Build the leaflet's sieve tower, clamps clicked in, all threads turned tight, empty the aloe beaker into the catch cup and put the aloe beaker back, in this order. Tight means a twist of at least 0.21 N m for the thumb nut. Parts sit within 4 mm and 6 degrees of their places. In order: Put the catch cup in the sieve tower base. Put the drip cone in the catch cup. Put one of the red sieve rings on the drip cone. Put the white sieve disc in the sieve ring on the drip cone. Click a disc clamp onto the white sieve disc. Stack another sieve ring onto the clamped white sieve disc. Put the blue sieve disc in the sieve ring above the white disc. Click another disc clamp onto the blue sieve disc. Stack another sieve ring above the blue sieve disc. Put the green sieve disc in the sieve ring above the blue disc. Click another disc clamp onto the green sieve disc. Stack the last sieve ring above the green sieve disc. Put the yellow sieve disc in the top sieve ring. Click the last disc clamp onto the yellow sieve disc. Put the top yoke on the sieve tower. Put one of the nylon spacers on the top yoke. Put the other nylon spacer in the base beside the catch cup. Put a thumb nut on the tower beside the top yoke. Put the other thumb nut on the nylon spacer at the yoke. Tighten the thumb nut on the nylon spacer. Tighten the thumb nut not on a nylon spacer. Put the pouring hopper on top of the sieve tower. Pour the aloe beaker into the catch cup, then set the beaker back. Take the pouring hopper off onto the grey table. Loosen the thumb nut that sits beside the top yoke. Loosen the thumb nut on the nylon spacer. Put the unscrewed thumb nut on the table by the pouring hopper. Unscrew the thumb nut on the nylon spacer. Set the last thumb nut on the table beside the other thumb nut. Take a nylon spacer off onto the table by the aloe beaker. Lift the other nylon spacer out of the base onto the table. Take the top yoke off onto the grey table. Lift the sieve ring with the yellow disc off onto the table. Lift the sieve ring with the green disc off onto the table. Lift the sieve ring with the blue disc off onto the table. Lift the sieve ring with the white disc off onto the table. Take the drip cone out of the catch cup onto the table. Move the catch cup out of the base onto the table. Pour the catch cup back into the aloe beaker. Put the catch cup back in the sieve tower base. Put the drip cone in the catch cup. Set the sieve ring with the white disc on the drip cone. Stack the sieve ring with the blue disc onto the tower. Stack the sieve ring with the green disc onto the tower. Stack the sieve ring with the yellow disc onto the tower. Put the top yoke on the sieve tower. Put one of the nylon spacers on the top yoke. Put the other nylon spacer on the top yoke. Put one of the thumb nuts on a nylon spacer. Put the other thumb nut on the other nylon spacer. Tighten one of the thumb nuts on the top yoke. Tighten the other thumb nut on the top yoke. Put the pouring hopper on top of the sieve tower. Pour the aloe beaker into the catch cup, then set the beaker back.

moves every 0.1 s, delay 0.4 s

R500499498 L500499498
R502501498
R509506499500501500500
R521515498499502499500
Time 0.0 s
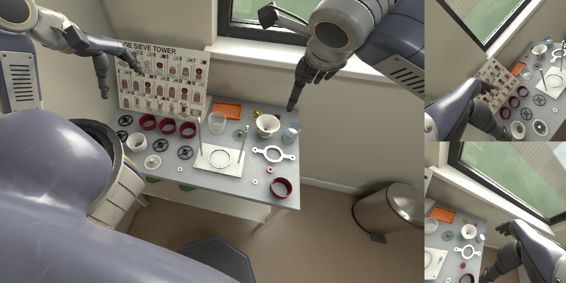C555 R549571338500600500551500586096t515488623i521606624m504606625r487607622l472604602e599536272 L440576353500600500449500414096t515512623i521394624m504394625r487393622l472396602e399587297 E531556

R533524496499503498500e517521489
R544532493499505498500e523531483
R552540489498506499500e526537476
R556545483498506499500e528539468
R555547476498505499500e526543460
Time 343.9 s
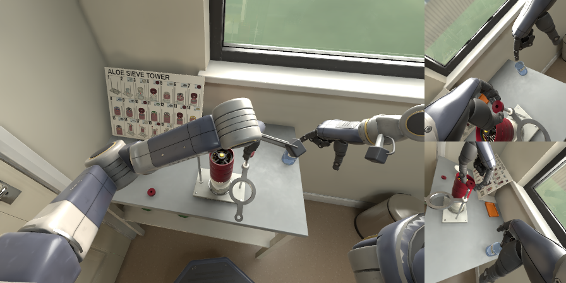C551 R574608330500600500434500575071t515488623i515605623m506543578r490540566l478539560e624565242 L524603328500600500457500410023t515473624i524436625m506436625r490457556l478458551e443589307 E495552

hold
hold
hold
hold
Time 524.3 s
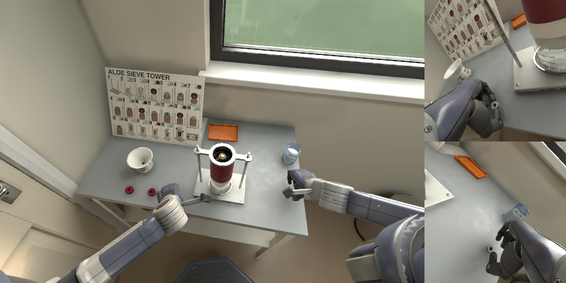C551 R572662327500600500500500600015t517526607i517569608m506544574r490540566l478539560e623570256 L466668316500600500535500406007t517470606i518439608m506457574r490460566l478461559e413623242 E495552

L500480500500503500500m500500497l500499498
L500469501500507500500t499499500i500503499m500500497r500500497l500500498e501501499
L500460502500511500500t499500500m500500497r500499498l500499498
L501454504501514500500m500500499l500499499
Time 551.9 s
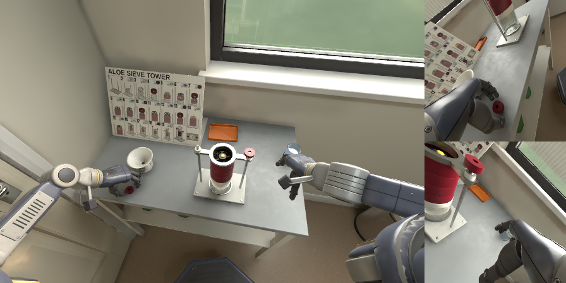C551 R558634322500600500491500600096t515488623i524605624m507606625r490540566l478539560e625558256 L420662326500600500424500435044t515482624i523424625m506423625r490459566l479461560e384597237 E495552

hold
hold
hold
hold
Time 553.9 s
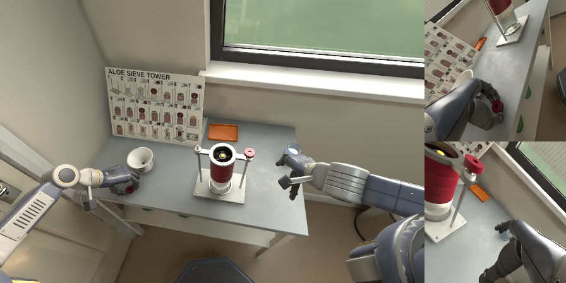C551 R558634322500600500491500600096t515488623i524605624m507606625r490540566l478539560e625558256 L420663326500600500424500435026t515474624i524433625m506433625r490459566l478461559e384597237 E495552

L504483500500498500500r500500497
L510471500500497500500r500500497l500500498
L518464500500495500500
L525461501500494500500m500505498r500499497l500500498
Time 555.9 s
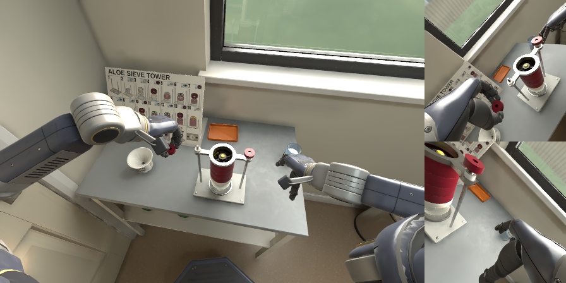C551 R558634322500600500491500600096t515488623i524605624m507606625r490540566l478539560e625558256 L471603331500600500451500413023t515472624i524434625m506434625r490458556l478459551e385576279 E495552

L509501501
hold
hold
L499500498500500499500
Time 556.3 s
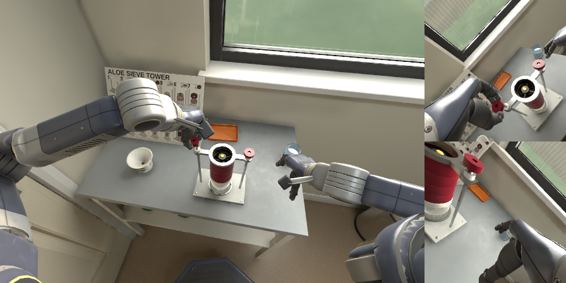C551 R558634322500600500491500600096t515488623i524605624m507606625r490540566l478539560e625558256 L486599334499600500458500409023t515472624i524434625m506434625r490458556l478459551e398568297 E495552

hold
hold
hold
hold
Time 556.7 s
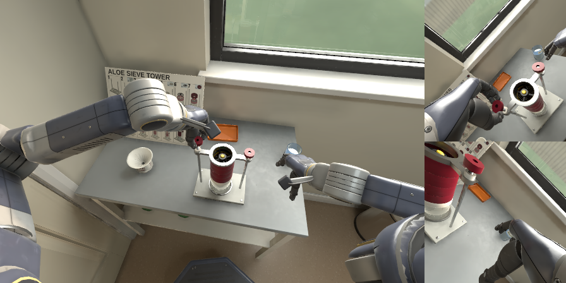C551 R558634322500600500491500600096t515488623i524605624m507606625r490540566l478539560e625558256 L488599334500600500458500409023t515472624i524434625m506434625r490458556l478459551e401568299 E495552

L499502499
L498505498
L498508498
L499510499t500490497r500499499l500499500
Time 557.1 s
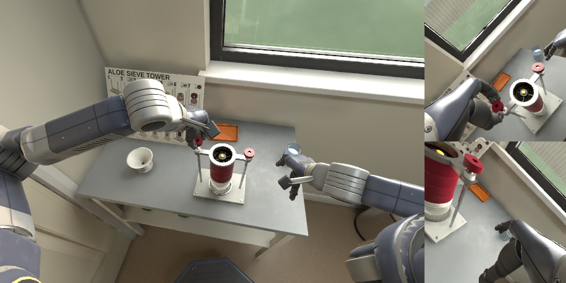C551 R558634322500600500491500600096t515488623i524605624m507606625r490540566l478539560e625558256 L488599334500600500458500409023t515472624i524434625m506434625r490458556l478459551e401568299 E495552

L499509499
L499506499
hold
hold
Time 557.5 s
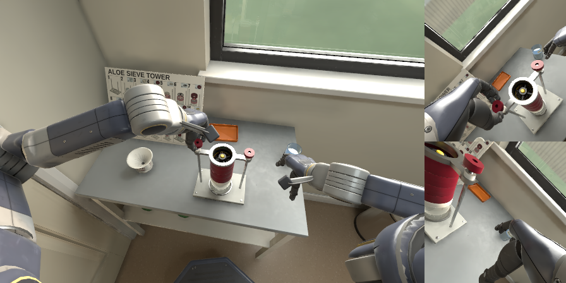C551 R558634322500600500491500600096t515488623i524605624m507606625r490540566l478539560e625558256 L487602334500600500458500409023t515472624i524434625m506434625r490458556l478459551e400570298 E495552

hold
hold
hold
hold
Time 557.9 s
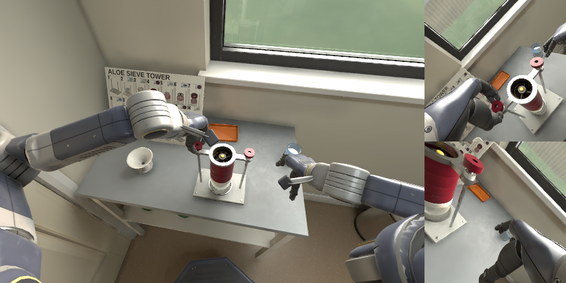C551 R558634322500600500491500600096t515488623i524605624m507606625r490540566l478539560e625558256 L487604334500600500458500409023t514472624i524435625m506434625r490457556l478458551e400572297 E495552

hold
hold
hold
hold
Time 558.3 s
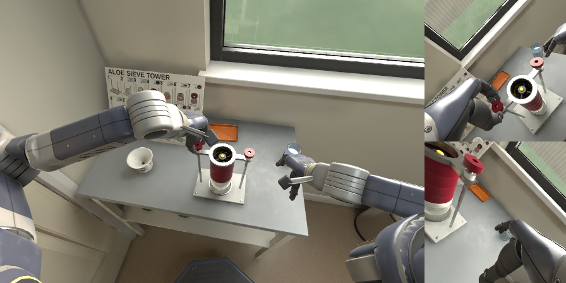C551 R558634322500600500491500600096t515488623i524605624m507606625r490540566l478539560e625558256 L487604334500600500458500409023t514472624i524434625m506434625r490457556l478458551e400572297 E495552

hold
hold
hold
hold
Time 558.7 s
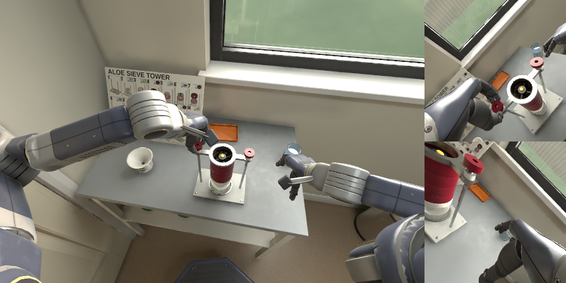C551 R558634322500600500491500600096t515488623i524605624m507606625r490540566l478539560e625558256 L487604334500600500458500409023t514472624i524434625m506434625r490457556l478458551e400572297 E495552

hold
hold
hold
hold
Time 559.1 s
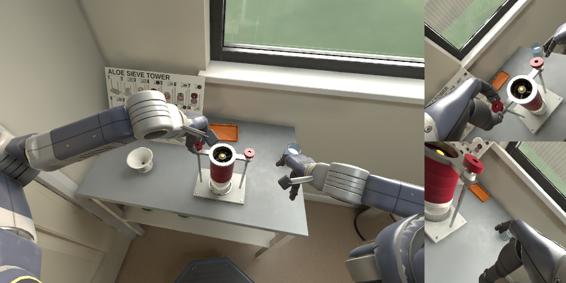C551 R558634322500600500491500600096t515488623i524605624m507606625r490540566l478539560e625558256 L487604334500600500458500409023t514472624i524434625m506434625r490457556l478458551e400572297 E495552

hold
hold
hold
Lt502490498
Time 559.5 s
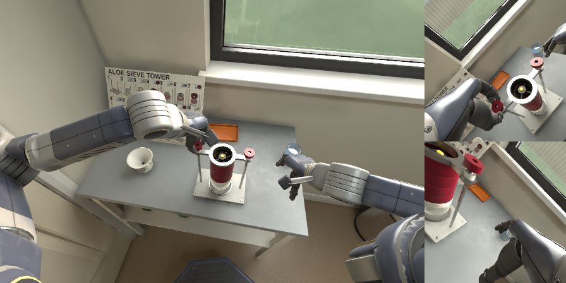C551 R558634322500600500491500600096t515488623i524605624m507606625r490540566l478539560e625558256 L487604334500600500458500409023t514472624i524434625m506434625r490457556l478458551e400572297 E495552

hold
hold
hold
hold
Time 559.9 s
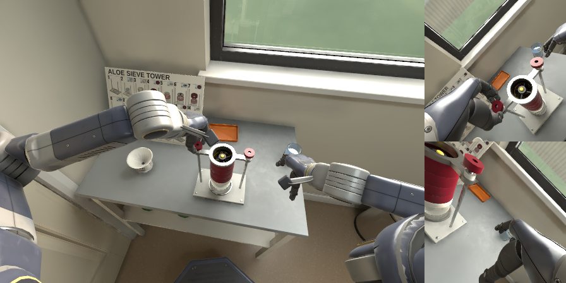C551 R558634322500600500491500600096t515488623i524605624m507606625r490540566l478539560e625558256 L487604334500600500458500409023t514472624i524434625m506434625r490457556l478458551e400572297 E495552

hold
hold
hold
Re500510495
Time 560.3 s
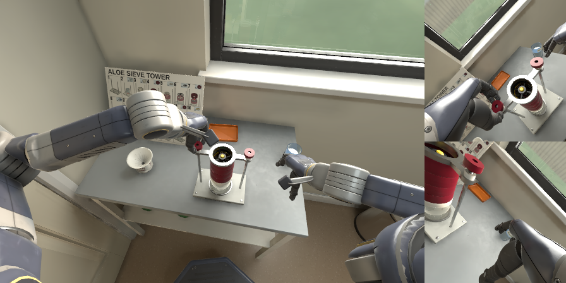C551 R558634322500600500491500600096t515488623i524605624m507606625r490540566l478539560e625558256 L487604334500600500458500409023t514472624i524434625m506434625r490457556l478458551e400572297 E495552

Re499522488
Re497529485
Re495530485
R499497499500499500500t500512501i500493501m500493500e496521489 Lt501494499i500503499m500503499
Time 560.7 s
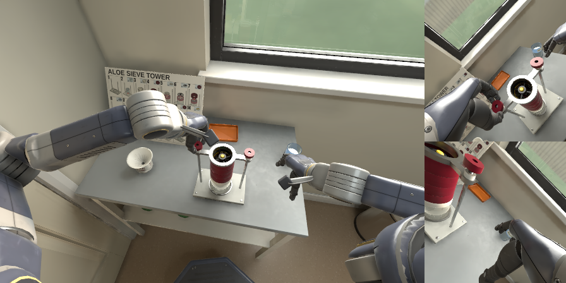C551 R558634322500600500491500600096t515488623i524605624m507606625r490540566l478539560e625558256 L487604334500600500458500409023t514472624i524434625m506434625r490457556l478458551e400572297 E495552

R498492500500496500500t500517501i500488501m500488500e498504498 Lt500499500i500501500m500501500
R495486501500492500500t500516501i500487500m500488500 L500499500t500501500i500499500m500499500
R491478502500488500500t500511500i500489500m500488500 L501500502t500502500i500497500m500497500
R490472503500486500500t500503500i500495500m500493500 L502501505501499500500t500503500i500496500m500496500
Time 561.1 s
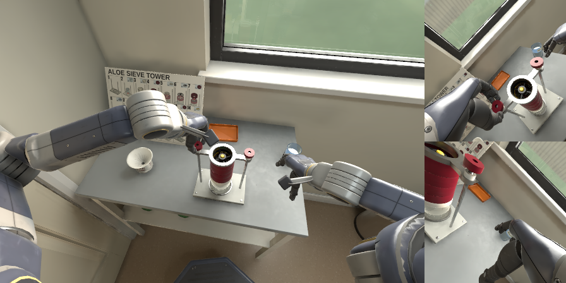C551 R558634322500600500491500600096t515488623i524605624m507606625r490540566l478539560e624569250 L487604334500600500458500409023t514472624i524434625m506434625r490457556l478458551e400572297 E495552

R490471504500485500500t500507500m500497500r500500499 L503502506t501505500i500493500m500493500r500501501l500501501
R490473503500485500500t500502500i500499500m500499500r500501500 L502502506t501513499i500486500m500487500r500501502l500500503
R491476503500487500500t500502500m500499500r500501500 L501502504t502514499i500486500m500487500r500502506l501502505
R492478503500488500500t500505500i500497500m500496500r500500499l501501499 Lt501513499m500490500r500501504l501501503
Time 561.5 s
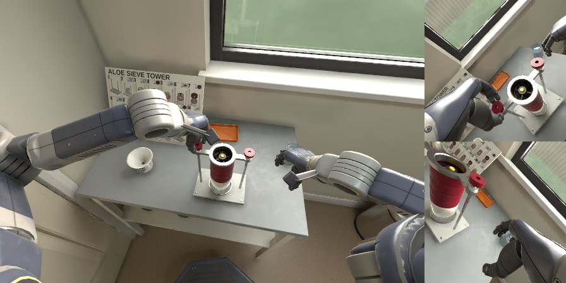C551 R555626323500600500477500597069t515507624i523590625m506591625r490540566l478539560e624565251 L488604335500600500458500409029t514476625i524433625m506432625r490457556l478458551e401572298 E495552

R491479502500489500500t500499500i500496500m500495500r500499500l501500500e499486505 Lt500505500r500503504l501502505
R491479501500489500500t500504500i500498500m500498500 Lt500499500r500502503
R491479501500489500500t500497500i500498500m500498500r500500501 Lt500496501r500501503l501501503
R489478502500488501500 Ll500500502
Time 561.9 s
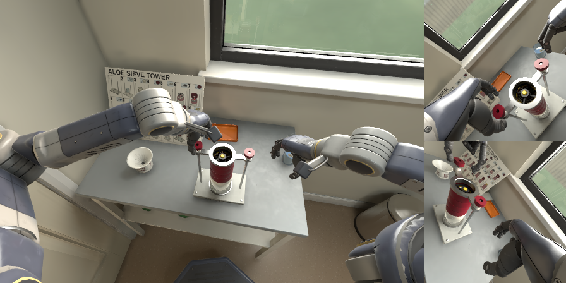C551 R552615325500600500457500590064t515510624i523588625m506589625r490541566l478539559e625549255 L489605337500600500459500409058t515491624i524418625m506418626r490459560l478460555e402572298 E495552

R486475502500485501500m500499500 Lr500500502
R482473502500484500500 Lt500499500r500500502l500500501
R477474502500483500500 Lr500499501
R473479502500481500500e493497531 Lr500499501
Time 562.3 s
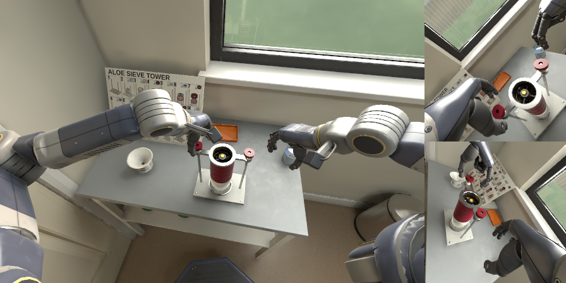C551 R548606326500600500442500582059t515511624i523585625m506585625r490540566l479539559e624544257 L489605337500600501459501409061t515492624i524416625m506416625r490461564l479461559e402572299 E495552

R468490502500481500500
R466501502500482500500
R468510502500483500500
R473514501500485500500
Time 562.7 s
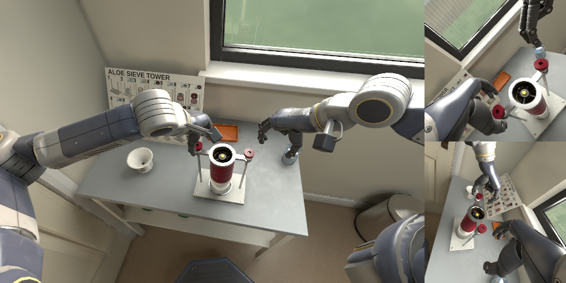C551 R539595328500600500424500564060t515509624i523584625m506584625r490540566l479539560e623543264 L489605337500600501459501409060t515491625i524416625m506416625r490460565l478461560e402572298 E495552

R481511500500489500500
R489509499500493500500e493506514
R496510499e497504506
R499512499e501506501
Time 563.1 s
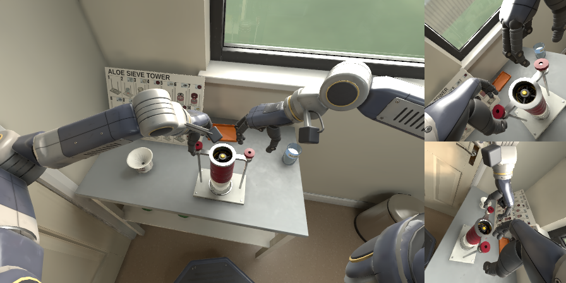C551 R526597329501600500409501541060t515509624i523584625m506584625r490540566l479539560e618545280 L489605337500600501459501409060t515491625i524416625m506416625r490460566l478461560e402572298 E495552

R500513499e500506501
R500511499
hold
hold
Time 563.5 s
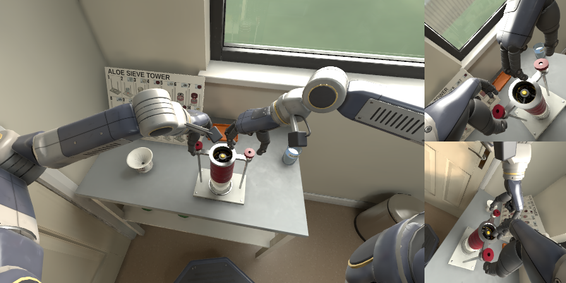C551 R522601329501600499406501533060t515509624i523584625m506584625r490540566l479539560e615548287 L489605337500600501459501409060t515491625i524416625m506416625r490460566l478461560e402572298 E495552

R499499498
hold
hold
R489500495 L496499510e499495500
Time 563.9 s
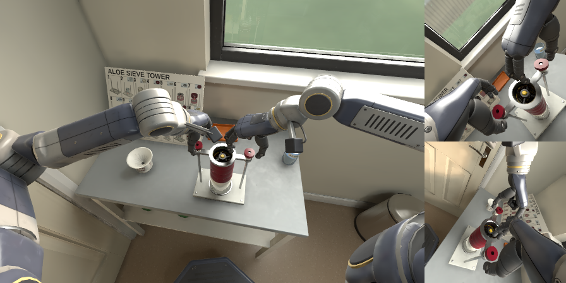C551 R522605329500600499406501533060t515509624i523584625m506584625r490540566l479539560e615550287 L489605337500600501459501409060t515491625i524416625m506416625r490460566l478461560e402572298 E495552

R478500492 L494499521
R477500496t500501500 L498500522500500500500
R481499503 L504500518t499494500
R488499512t499507500 L513499511t501491500
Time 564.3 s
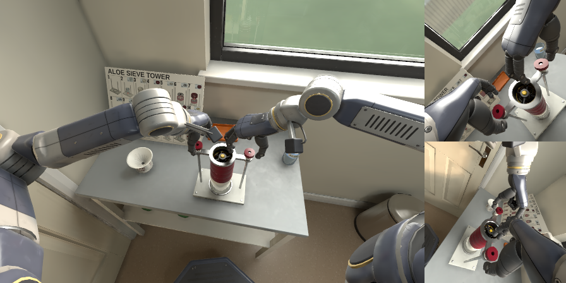C551 R521605329500600500406501534060t515509624i523584625m506584625r490540566l479539560e615550287 L489605337500600500459501409060t515491625i524416625m506416625r490460566l478461560e402572298 E495552

R496500518t497507500 L519499503t504490501
R507500519t494507500 L520500492t507492501
R515500516t492502500e504505496 L518500484t511494501
R520500507t491497500e508503490 L511500479t515500501
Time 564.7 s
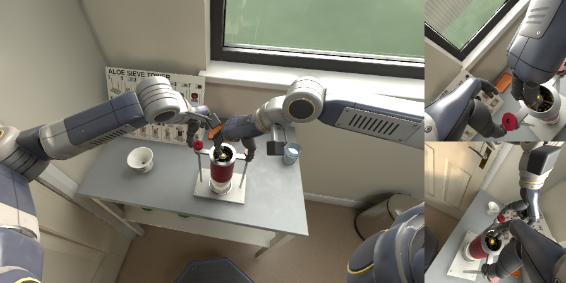C551 R513605328501600499406501533064t518505624i523584625m506584625r490540566l479539560e611548294 L489605346500600500459500409066t511497624i524416625m506416625r490460566l478461560e403571300 E495552

R519500495t493493500 L502501478t514509501
R512500485t497492500 L489502484t508514501
R503499480t500492500 L480501494t502514500e483501489
R493499480t503493500 L480500505t497509500
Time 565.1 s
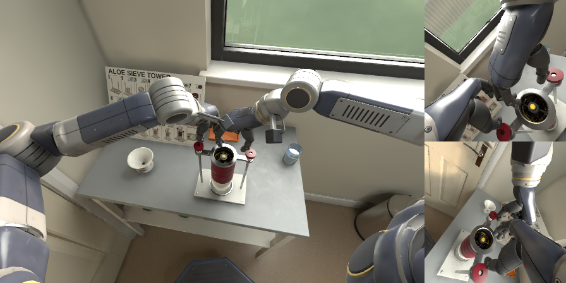C551 R515605335501600499406501534051t516518624i523584625m506584625r490540566l479539560e610550295 L495605343500600501458501409046t511477623i524416625m506416625r490460566l478461560e409570302 E495552

R486500483500500500500 L483499512t493506500
R482500492t508502501 L491499517t489501500
R481499502t509507501 L500500518t487494501
R486500513t507509501e490497514 L510500514t489488501
